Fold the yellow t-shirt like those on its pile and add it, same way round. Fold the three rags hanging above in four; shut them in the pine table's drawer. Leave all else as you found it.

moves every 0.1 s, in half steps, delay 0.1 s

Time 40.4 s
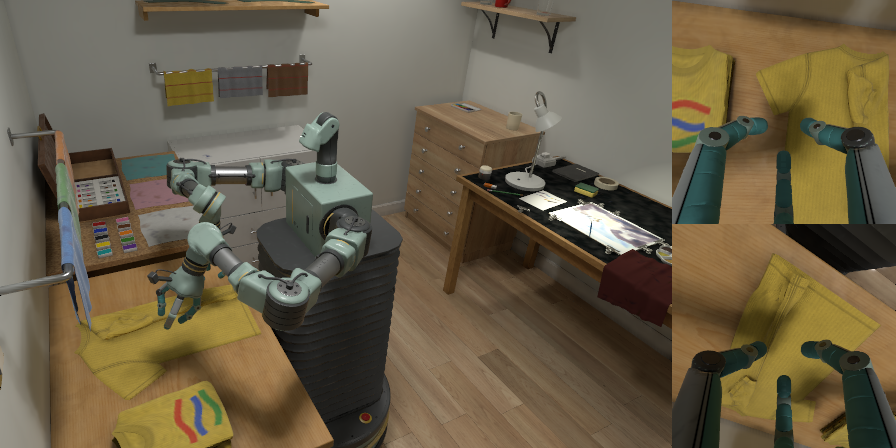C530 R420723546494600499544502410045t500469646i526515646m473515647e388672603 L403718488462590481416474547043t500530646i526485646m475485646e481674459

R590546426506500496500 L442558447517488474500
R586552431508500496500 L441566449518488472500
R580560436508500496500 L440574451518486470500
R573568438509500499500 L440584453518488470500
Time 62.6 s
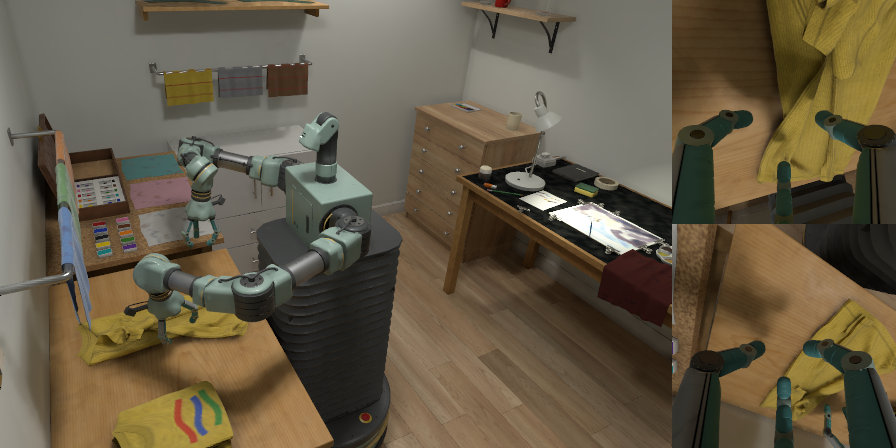C530 R400716585488599494544500410050t500467647i529517647m472516647e384668653 L399741511504595530420485558079t500548646i541476646m459476646e464682470

L522532537520496498500
L533518540513494498500e518540489
L543506543506490500500e524532485
L549500543502488501500
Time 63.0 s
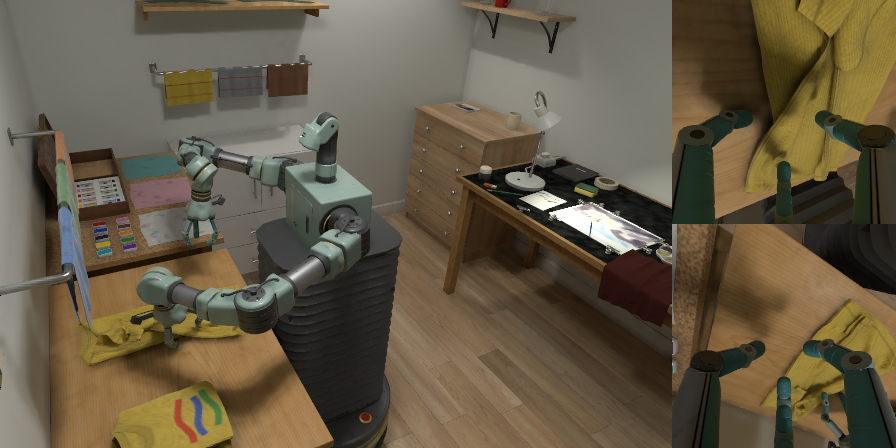C530 R400716585488599494544500410050t500467647i529517647m472516647e384668653 L402747517504592540418480554079t500548646i541476646m459476646e466689469

L550496540500484500500
L550492540500482500500
L546486540500480500500
L540480545500480500500
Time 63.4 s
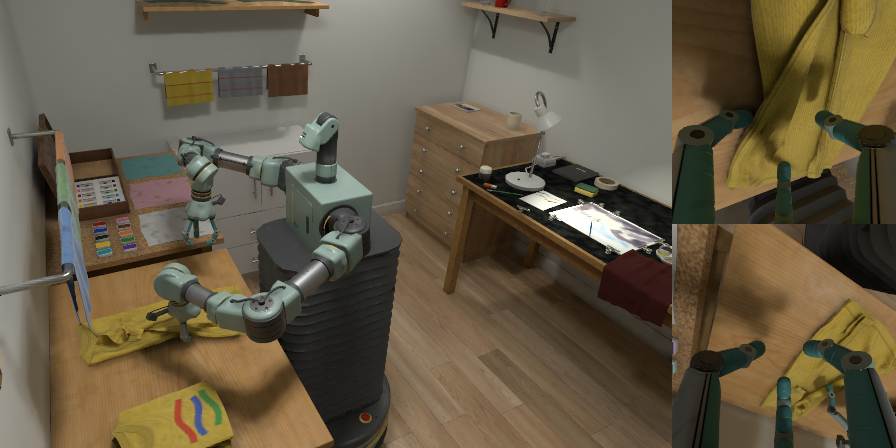C530 R400716585488599494544500410050t500467647i529517647m472516647e384668653 L410746524501592540414480547079t500548646i541476646m459476646e471691465

L535476547500480500500
L529476552502480501500
L528480556502480501500
L526486557500480500500
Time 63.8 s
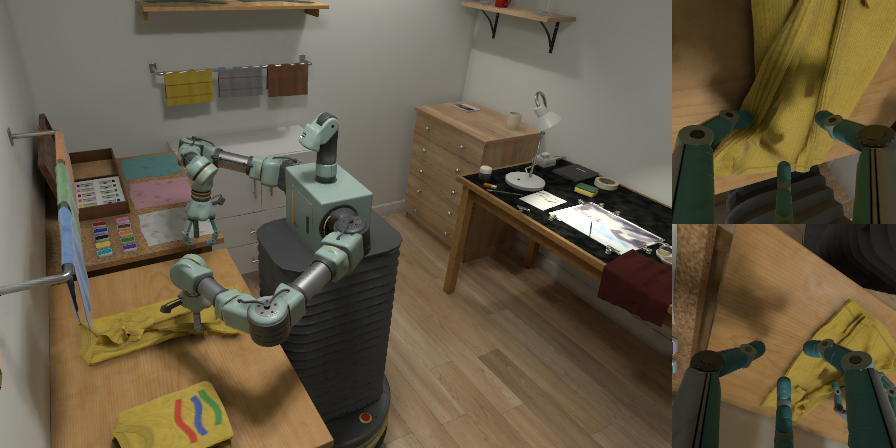C530 R400716585488599494544500410050t500467647i529517647m472516647e384668653 L415743531496592540409480537079t500548646i541476646m459476646e473692465

L525492559500480500500
L527496557500480500500
L532498555500480500500
L536500552500480500500
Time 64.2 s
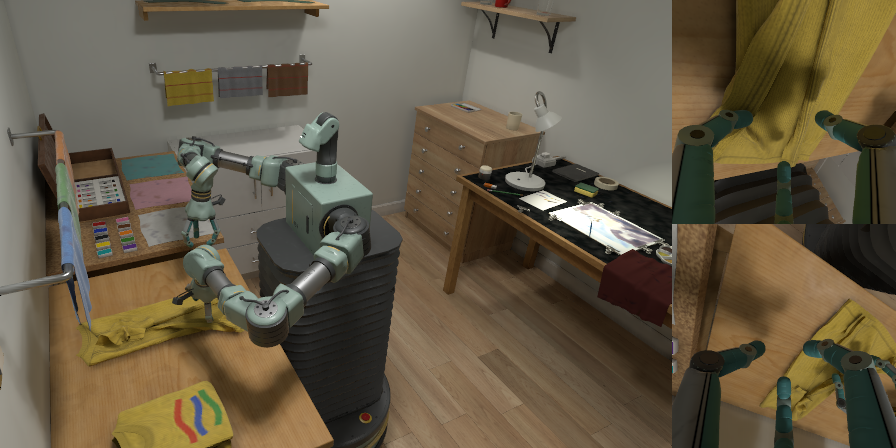C530 R400716585488599494544500410050t500467647i529517647m472516647e384668653 L418742540492592539406480527080t500548646i541476646m459476646e471694466

L540502551502480501500
L543502550502480501500
L544502546502482501500
L546502545500482500500
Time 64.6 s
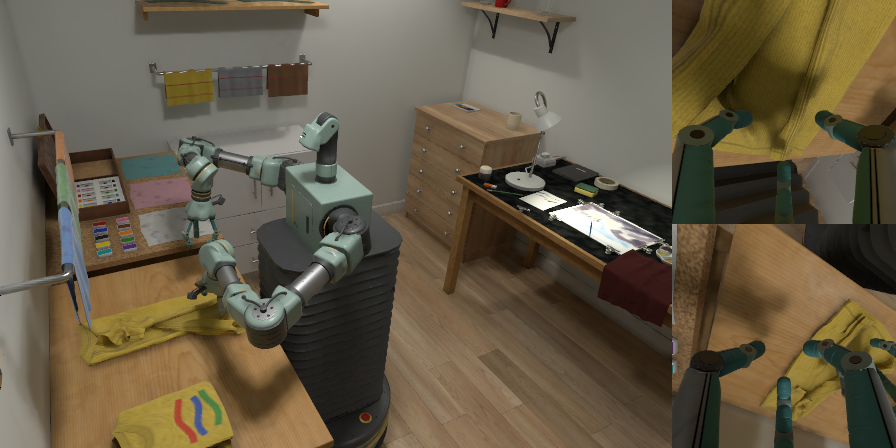C530 R400716585488599494544500410050t500467647i529517647m472516647e384668653 L424743548487591538404479516080t500548646i541476646m459476646e470696467

L547502543500482500500
L547502543500482500500
L541502537500486500500
L532500530500488500500
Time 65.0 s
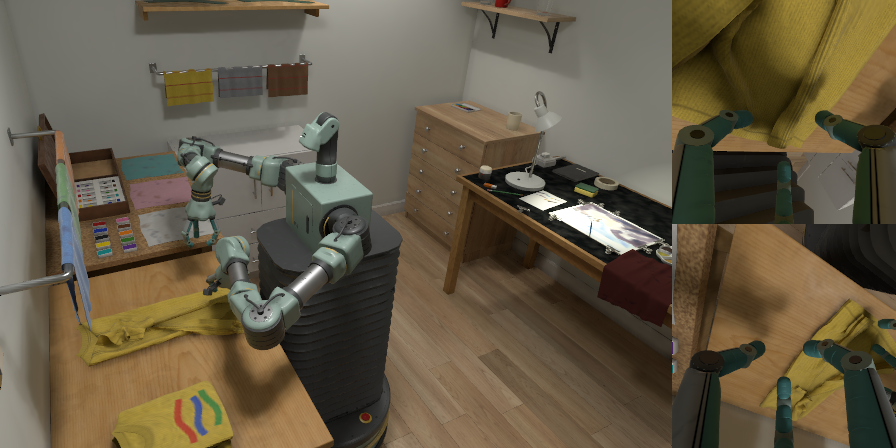C530 R400716585488599494544500410050t500467647i529517647m472516647e384668653 L431743555483591537402479507080t500548646i541476646m459476646e468699470

L522500518
hold
hold
hold
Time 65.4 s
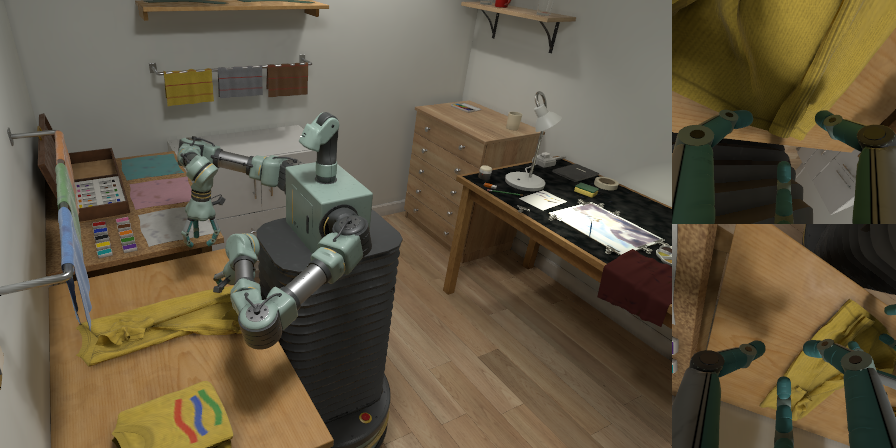C530 R400716585488599494544500410050t500467647i529517647m472516647e384668653 L434744558482591536402479503080t500548646i541476646m459476646e467700471

hold
L500484494494500498500
L499468485486502498500
L496450467476502496500
L495440450467504498500
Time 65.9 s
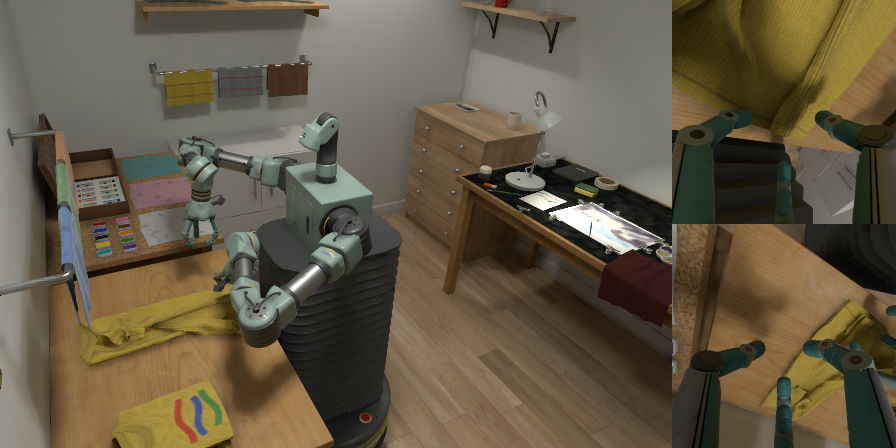C530 R400716585488599494544500410050t500467647i529517647m472516647e384668653 L434741556483593533402481504080t500548646i541476646m459476646e464695471

L497444434463506496500
L498456422461508496500
L500472410462510494500
L503482402462512494500
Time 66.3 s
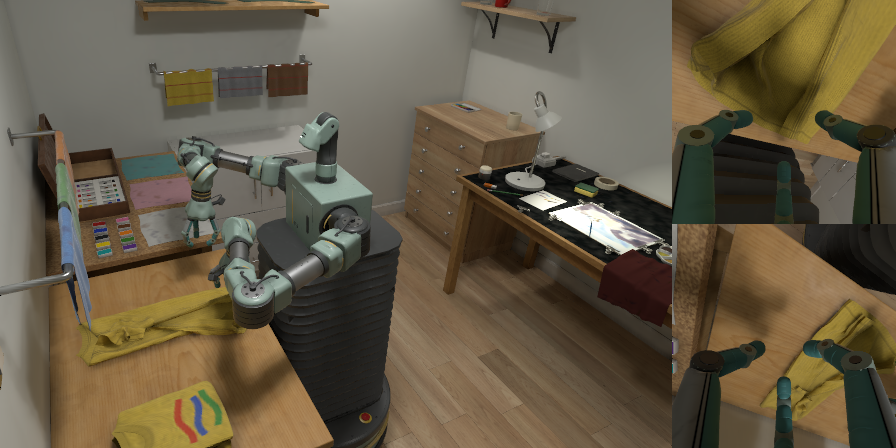C530 R400716585488599494544500410050t500467647i529517647m472516647e384668653 L433734545485598515402484511080t500548646i541476646m459476646e464680470

L505488396465514493500
L507492397468514494500
L507494410474512496500
L507496429480510496500
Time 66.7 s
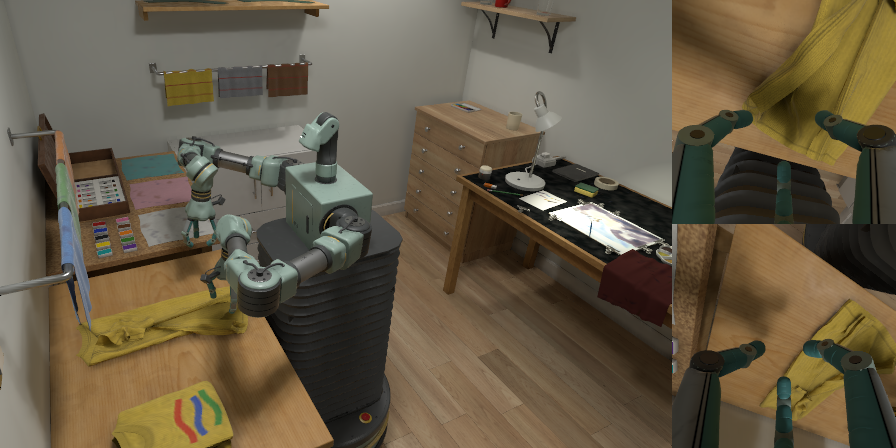C530 R400716585488599494544500410050t500467647i529517647m472516647e384668653 L434732529489599497403490520080t500548646i541476646m459476646e470670466

L504496455486506498500
hold
L503496492
hold
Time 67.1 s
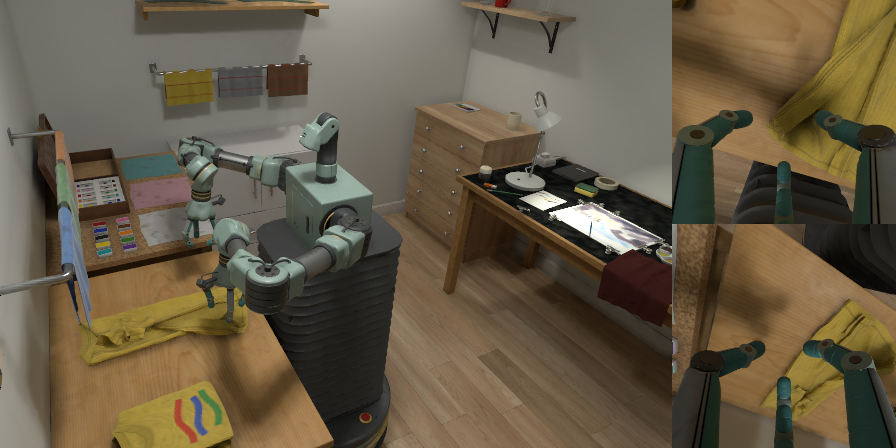C530 R400716585488599494544500410050t500467647i529517647m472516647e384668653 L434732521491599490403493524080t500548646i541476646m459476646e472668465

hold
L503502499500508500500t500496500i496502500m504502500
L503504499501516498500t500493500i494503500m505503500
L503508499501528498500t500493499i491505499m509505499
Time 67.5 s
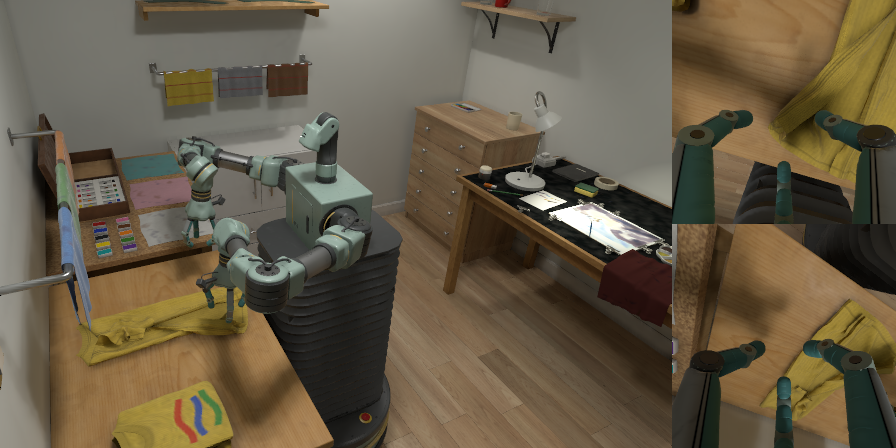C530 R400716585488599494544500410050t500467647i529517647m472516647e384668653 L434732521490599490404493526076t500546646i540477646m460477646e472668465

L501512498499536496500t500498500i498501500m502501500
L501514498499544496500t500496500i496502500m504502500
L501514498499546496500t500490499i488507498m511507498
L501512498499548496500t500498500i498501500m502501500
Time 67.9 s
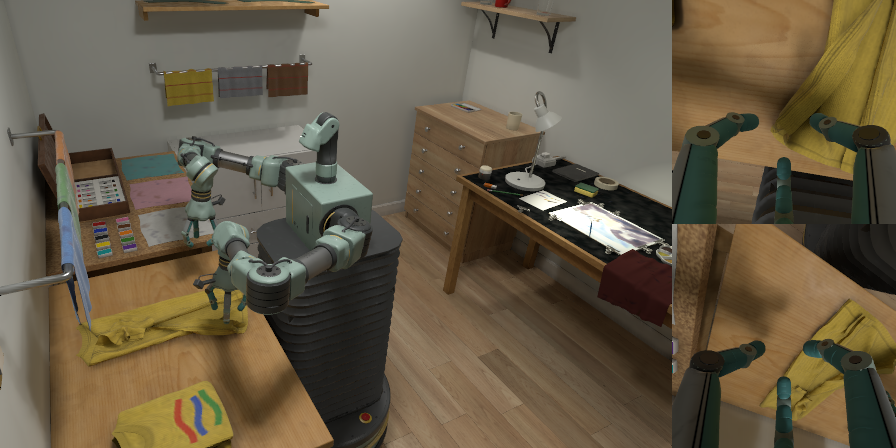C530 R400716585488599494544500410050t500467647i529517647m472516647e384668653 L434734521491599492410495544063t500539646i534480646m466480646e473668464

L501512498499548496500t500494499i493504499m507504499
L501512498499548496500t500503501i504498501m496498501
L503512499499546496500t500502501
L503512499499546496500
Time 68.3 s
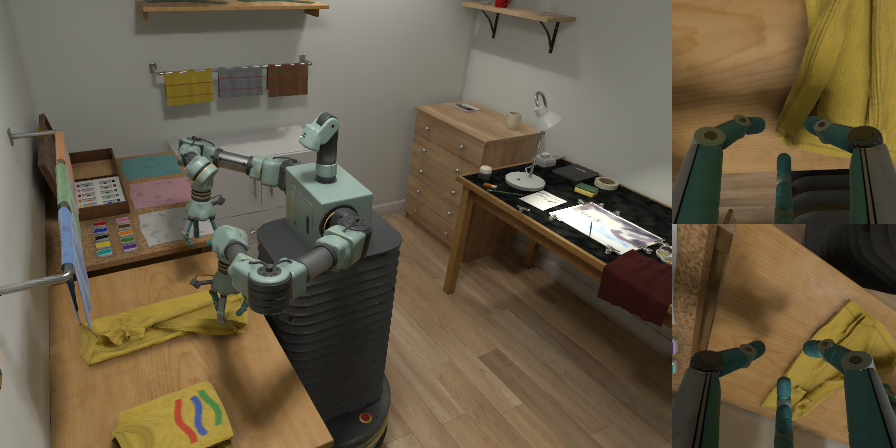C530 R400716585488599494544500410050t500467647i529517647m472516647e384668653 L434737520492599494425498566053t500536646i529483646m470483646e474668464

L501510498499546497500
L501510498499548496500
L501508498501548496500
L502508501501548496500
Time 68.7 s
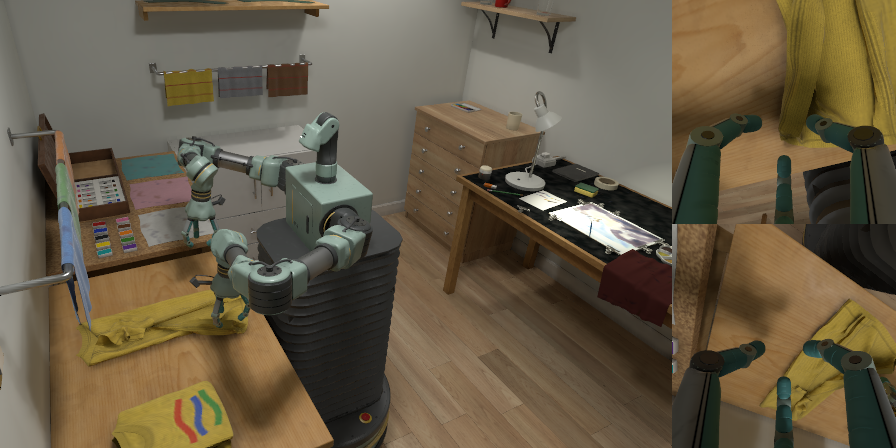C530 R400716585488599494544500410050t500467647i529517647m472516647e384668653 L434739520493600495444500583058t500537647i532482646m468482646e474668464

L502510501501546496500
L502514501504546495500
L500516500506546494500
L500518500509546492500
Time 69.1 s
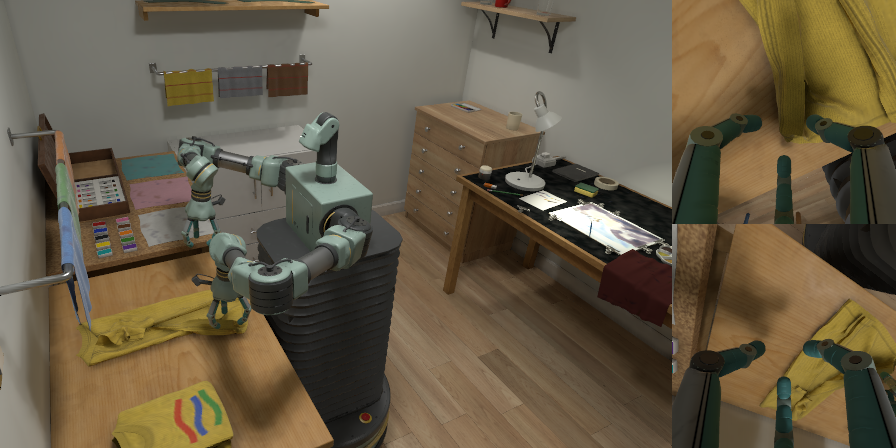C530 R400716585488599494544500410050t500467647i529517647m472516647e384668653 L434741520494600498467500594058t500537647i532482646m468482646e475668463

L500520500511544493500
L502528501510538495500
L502536501509528497500
L502540501
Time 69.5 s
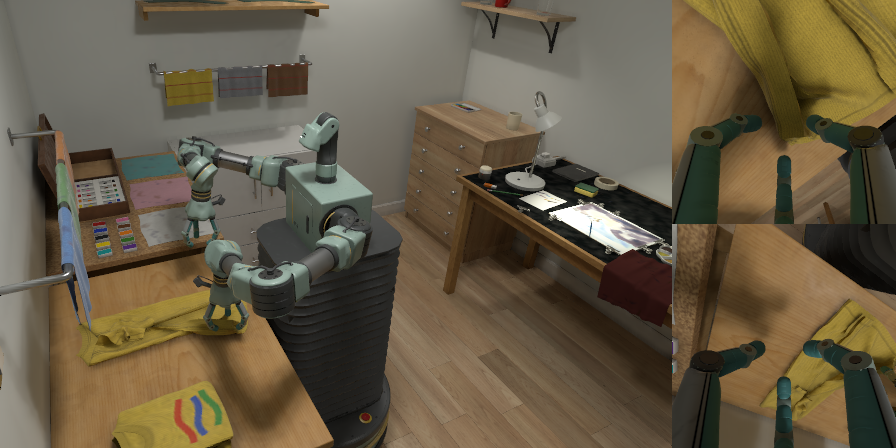C530 R400716585488599494544500410050t500467647i529517647m472516647e384668653 L434745520498600505490495599058t500537647i532482646m468482646e476671462

L502538501504508499500
L502526501
L502514501
hold
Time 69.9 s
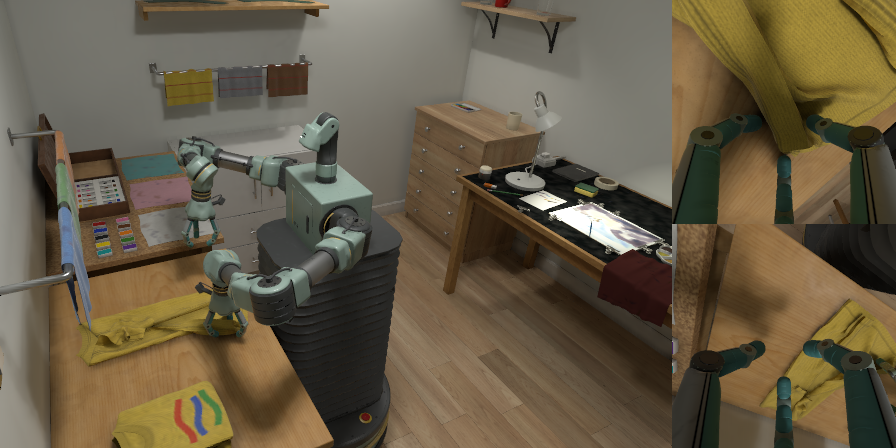C530 R400716585488599494544500410050t500467647i529517647m472516647e384668653 L434750520499600507495493600058t500537647i532481646m468482646e476674462

hold
hold
L501500503t500496500i497502500m503501500
L503502503t500495500i496502500m504502500
L503502505t500495500i496502500
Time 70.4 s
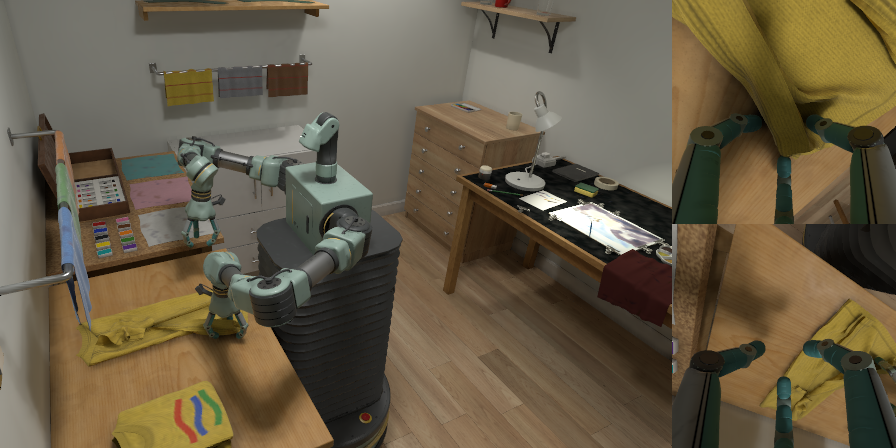C530 R400716585488599494544500410050t500467647i529517647m472516647e384668653 L434751520499600507495493600055t500535647i531482646m469482646e476675462

L503502505t500495500i496502500m504502500
L503500505t500495500i496502500m504502500
L503498505t500495500i496502500
L503498505t500495500i496502500m503502500
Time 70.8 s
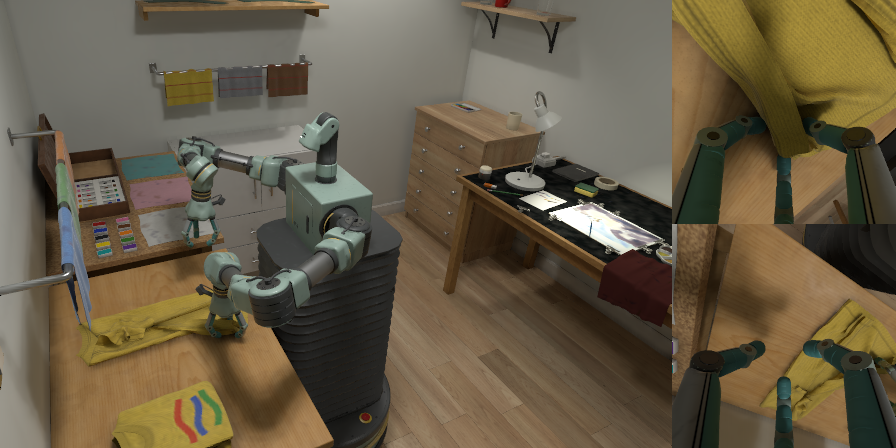C530 R400716585488599494544500410050t500467647i529517647m472516647e384668653 L434752521499600507495493600044t500529647i526485646m474485646e475675462

L502498507t500495500i497502500m503502500
L504498508t500495500i497502500m503502500
Lt500495500i497502500m503502500
L504496506t500495500i497502500m503502500
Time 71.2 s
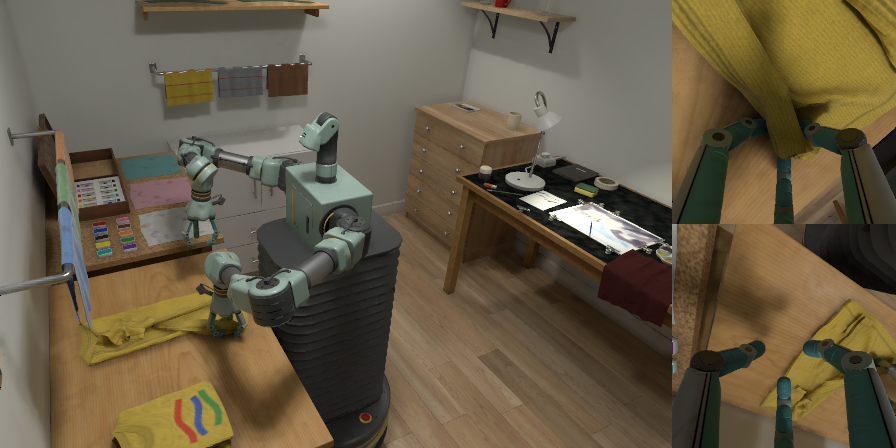C530 R400716585488599494544500410050t500467647i529517647m472516647e384668653 L434752522499600507495493600034t500523647i522487646m477487646e475675463

L503496505t500495500i496502500m503502500
L503498505t500495500i496502500m503502500
L503498505t500495500i496502500m503502500
L504498506t500495500i496503500m504502500
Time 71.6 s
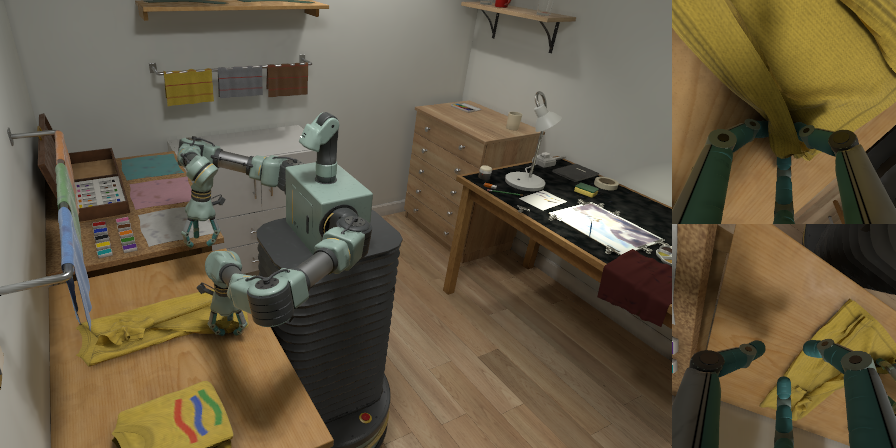C530 R400716585488599494544500410050t500467647i529517647m472516647e384668653 L434752522499600507495493600024t500516647i518489646m480489646e474675463

L504498508t500495500i496503500
Lt500495500i496503500m504502500
L503498505t500494500i496502500m504502500
Lt500494500i496503500m504502500
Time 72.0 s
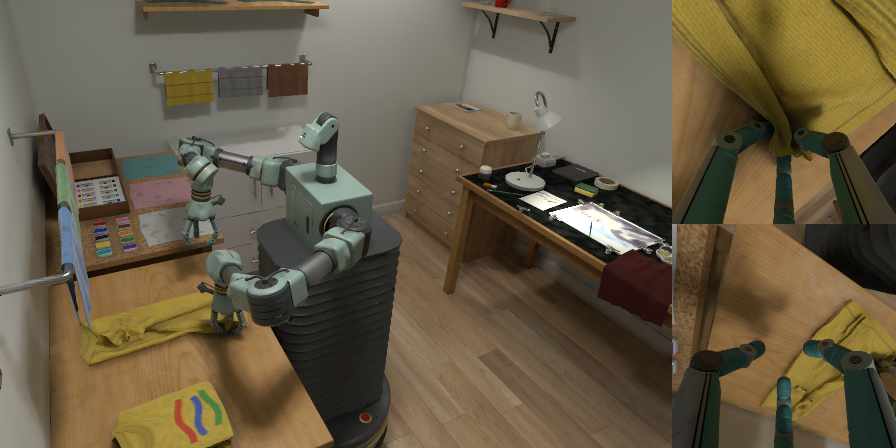C530 R400716585488599494544500410050t500467647i529517647m472516647e384668653 L434752523499600507495493600014t500511647i514492647m484491646e474675463

Lt500494499i495503500m504502500
Lt500493499i495503499m504503500
Lt500497499i494504499m504503500
Lt500499499i494504499m505504500
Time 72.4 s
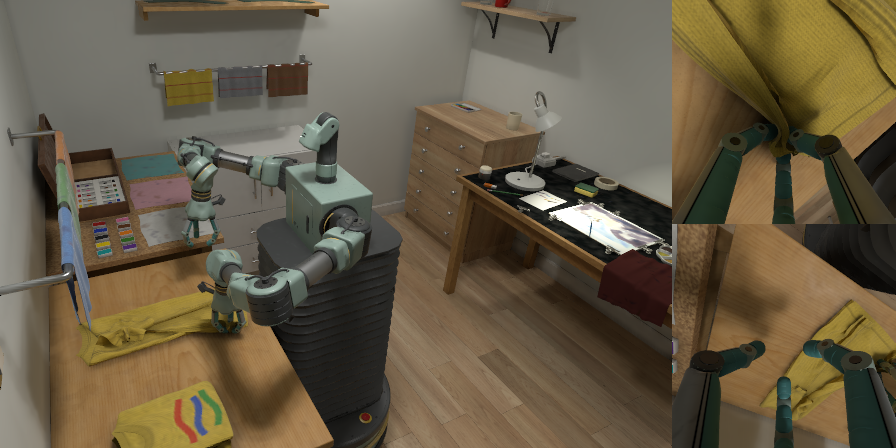C530 R400716585488599494544500410050t500467647i529517647m472516647e384668653 L434751524499600507495493600007t500506648i511492648m487492648e474675463

L502500501i493505499m506504499
Li498502498m507505498
Lt500496498i495504497m504503498
Lt500486492i484510489m516509490
Lt500477486i473516480m526515480
Lt500472481i467520471m533519472
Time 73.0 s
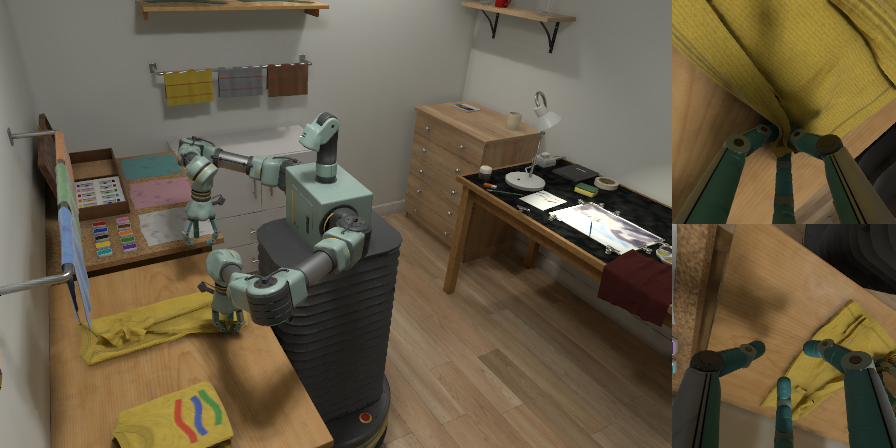C530 R400716585488599494544500410050t500467647i529517647m472516647e384668653 L434752524499600507495493600004t500507647i508494648m490494647e473675463

hold
hold
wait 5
L505492504496498499500
L508486507492494497500
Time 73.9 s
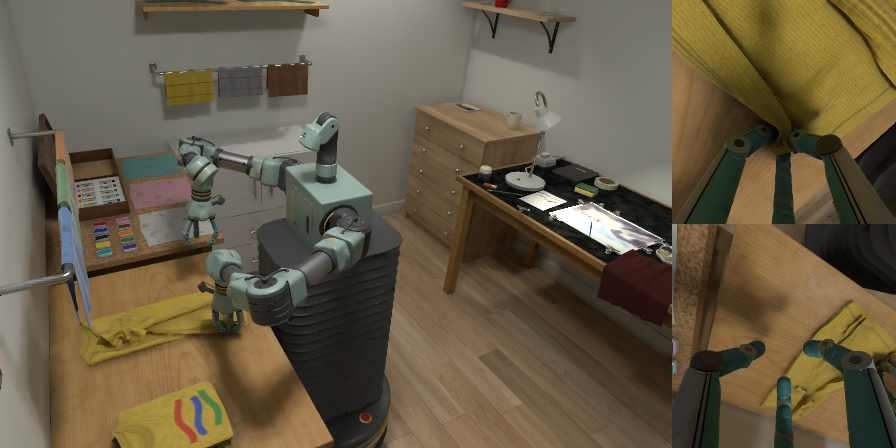C530 R400716585488599494544500410050t500467647i529517647m472516647e384668653 L434752524499600507495493600003t500507647i508493647m490493647e473675463

L513476513487490496500
L515468520483486494500
L515466524478482495500
L517470527478482495500
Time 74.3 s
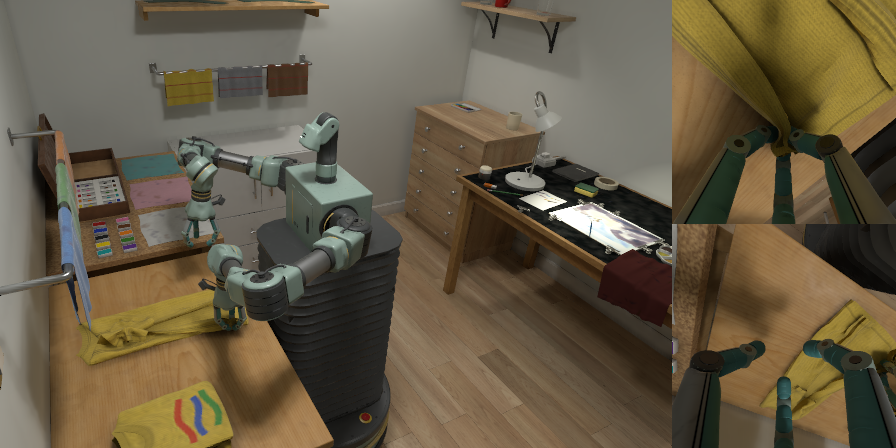C530 R400716585488599494544500410050t500467647i529517647m472516647e384668653 L436748525502600500489500599003t500507647i508493647m491493647e468671467

L516478528478482495500
L514484528479482493500
L513490530477480492500
L513492532477480492500
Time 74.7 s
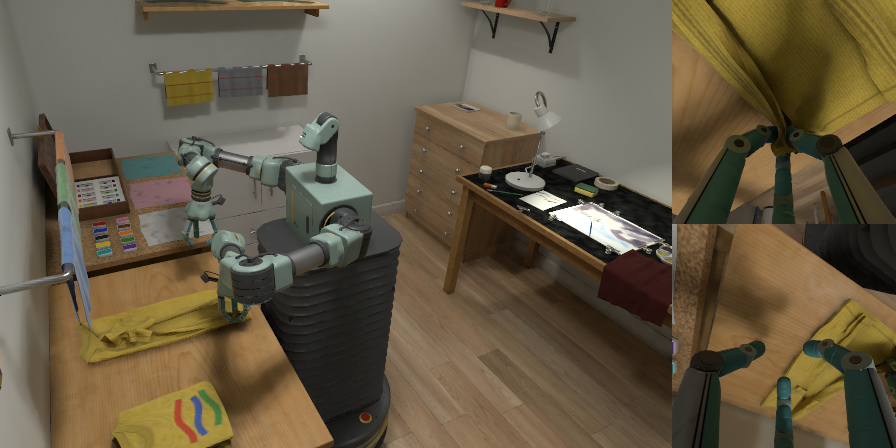C530 R400716585488599494544500410050t500467647i529517647m472516647e384668653 L438745529505599489480512597003t500507647i508493647m491493647e460667475

L512494533479480493500
L510496533478480495500
L508498532478482495500
L507500530477482494500
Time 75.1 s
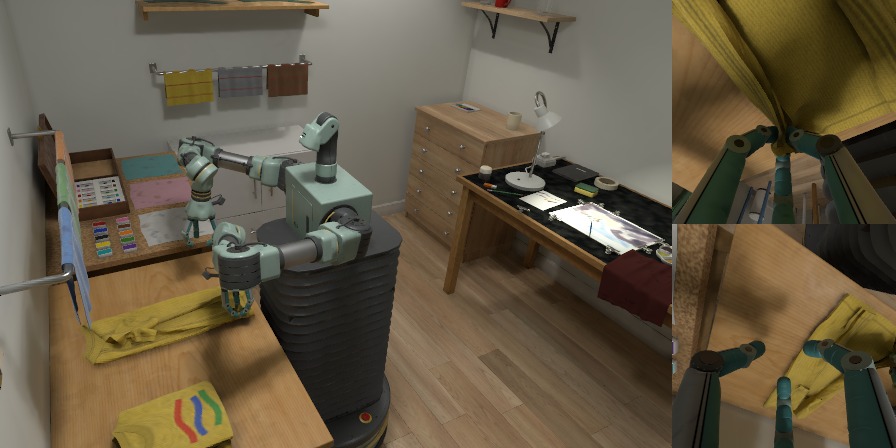C530 R400716585488599494544500410050t500467647i529517647m472516647e384668653 L440745534511597478470524592003t500507647i508493647m491493647e452666484

L507504530477484494500
L506508527477484494500
L506512521478488495500
L504512514482490496500
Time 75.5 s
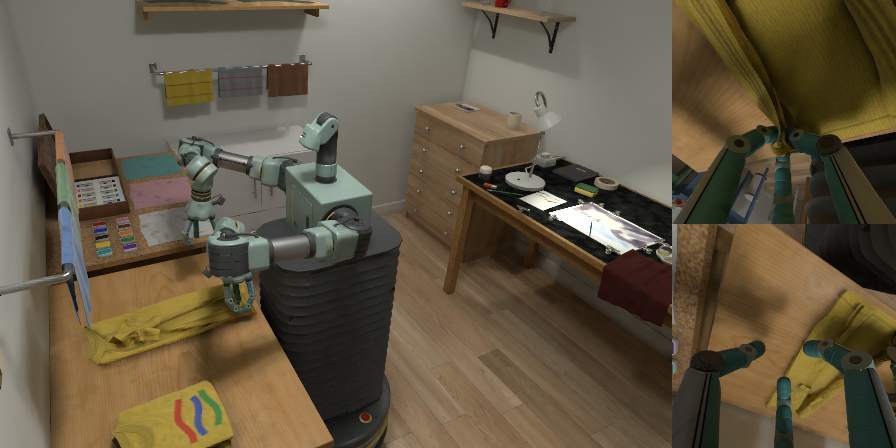C530 R400716585488599494544500410050t500467647i529517647m472516647e384668653 L441745538516593467463537585003t500507647i508493647m491493647e444666495

L504508508
hold
hold
hold
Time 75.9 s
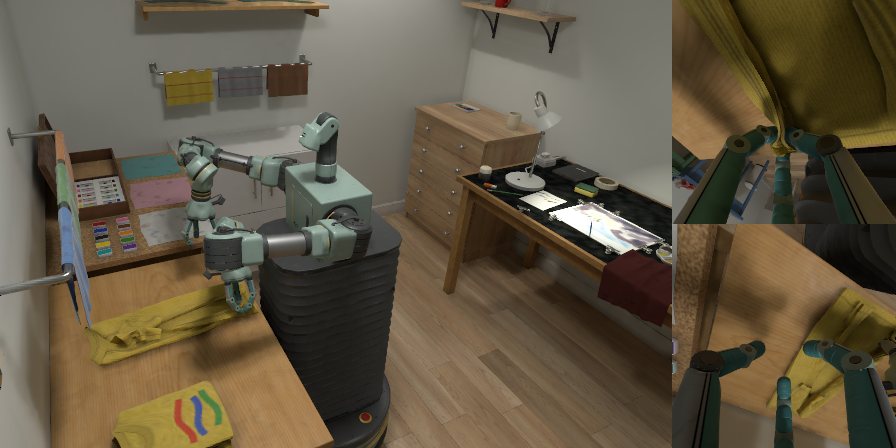C530 R400716585488599494544500410050t500467647i529517647m472516647e384668653 L441747539518591462460542581003t500507647i507493647m491493647e442667498

L501496503502498501500i469520472m531519473
L500496506504498501500t500482488i477516481m523515482
L499494510507498504500t500503496i497504494m503504494
L498494514509500505500t500518499i514494499m487495499
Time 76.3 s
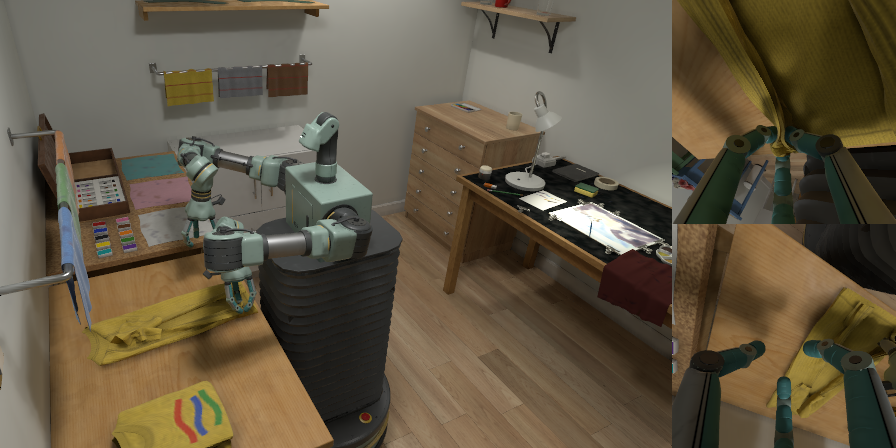C530 R400716585488599494544500410050t500467647i529517647m472516647e384668653 L441747540518591463459541582004t500508646i508494647m491494646e442667498

L495494515513500506500t500521500i517491500m484492500
L494494517515500507500t500518502i518490502m484490502
L492494518516500508500t500507501i508496501m493495501
L491494520518500508500t500501500
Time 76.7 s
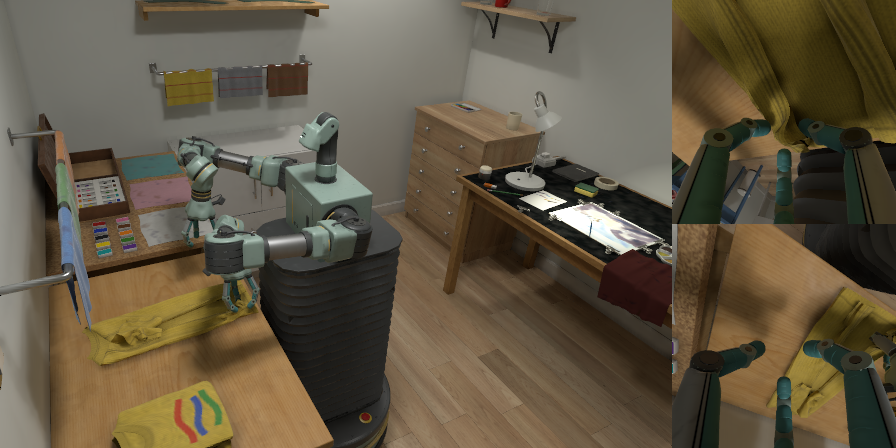C530 R400716585488599494544500410050t500467647i529517647m472516647e384668653 L439746543515594470458534584042t500529647i525486646m475486646e443668496

L489494526518500510500t500499500m501500500
L489496528518500510500t500497499i497502499m503502499
L488496530518500510500t500499500i499500500m501501500
L486496531516500508500
